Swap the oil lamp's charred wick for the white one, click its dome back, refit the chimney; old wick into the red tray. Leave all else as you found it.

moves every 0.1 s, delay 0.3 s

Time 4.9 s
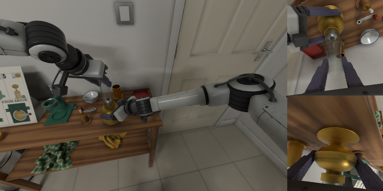C540 R452609349428555543449500414103e569544305 L455567350507579561401500512037e393495265

L485469521500499500500e502498500
L478482532500497500500e504502507
L472496539501496500500e505507513
L470508541501495500500e504511515
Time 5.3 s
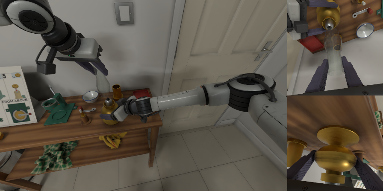C540 R452609349428555543449500414103e568544305 L453552353507579561401500512037e391495263

L472517538501495500500e505514517
L480531529501496501500
L487542519501496501500
L493549509501495500500
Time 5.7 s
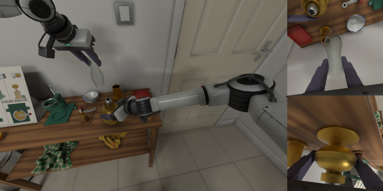C540 R452609349428555543449500414103e569544305 L441552370504579561400501505037e393498268

L497550502501496500500
L500546500500498500500
L501540499
L501531499
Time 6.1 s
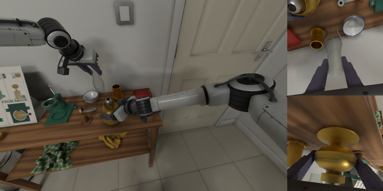C540 R452609349428555543449500414103e569544305 L436571377499579562400500499037e395505274

L500521499
L500510500
L499503500
hold
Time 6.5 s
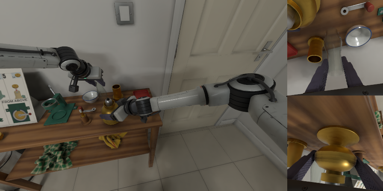C540 R452609349428555543449500414103e569544305 L436588377498579561400500498037e396510278

hold
L500507500e499506502
L500514500
L500513500
L501507500500500500531
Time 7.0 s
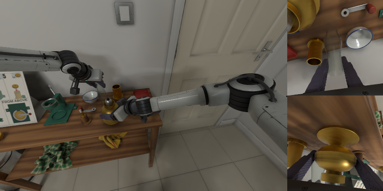C540 R452609349428555543449500414103e568544305 L436589377499579561400500498037e396511278

hold
hold
hold
hold
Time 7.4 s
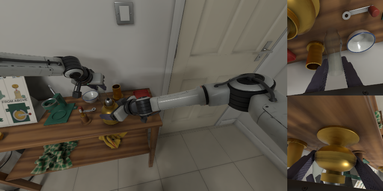C540 R452609349428555543449500414103e569544305 L436594377498579561400500498037e396513279

hold
hold
hold
L500489495
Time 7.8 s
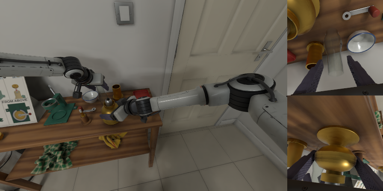C540 R452609349428555543449500414103e569544305 L436595377498579561400500497068e396514279

L500476490
L501466485
L503464481500501500500
L511470473499503500500
L519481465498505500488
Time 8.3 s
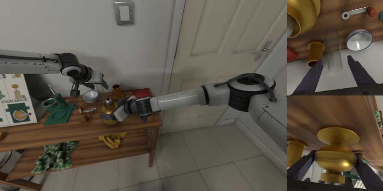C540 R452609349428555543449500414103e569544305 L436589375498579561400500498068e394511277

L525491462498505500500e493492488
L527499462497505500500
L525507465497505500500
L522512469498505500500
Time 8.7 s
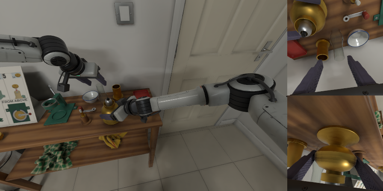C540 R452609349428555543449500414103e568544305 L441576363501579561400500502068e390503269

L516514477498504500500
L511513485498503500500
L506509492499502500500
L502503497
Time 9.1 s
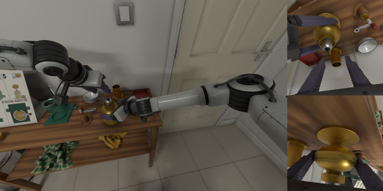C540 R452609349428555543449500414103e568544305 L451579348505581558400500509056e390501267

hold
hold
L501508506500500500489
L502516510
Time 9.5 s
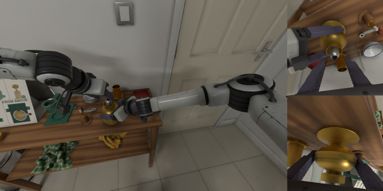C540 R452609349428555543449500414103e569544305 L455582343507582557401500512056e390502267

L501519511
L501517508
R500501500 L501513505
R500502500 L500509503
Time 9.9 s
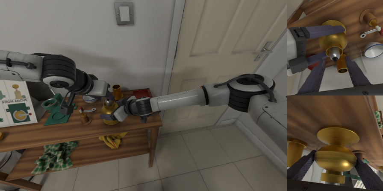C540 R452609349428555543449500414103e568544305 L455586346507582557401500512046e391503270

L500505501
hold
hold
L500500500500500500475
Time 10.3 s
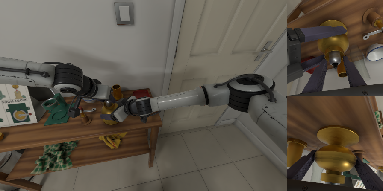C540 R452609349428555543449500414103e568544305 L455592348507582557401500512045e393506273

hold
hold
hold
hold
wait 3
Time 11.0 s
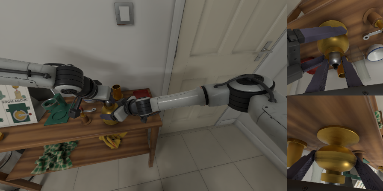C540 R452609349428555543449500414103e568544305 L455592348507582557401500512033e393506273

R500504500 L500497500
R500505500 L500494500
R501506500 L500489500
R501507500 L500489500e497499496
R501505500 L500486501
R500504500500500499521 L499481501
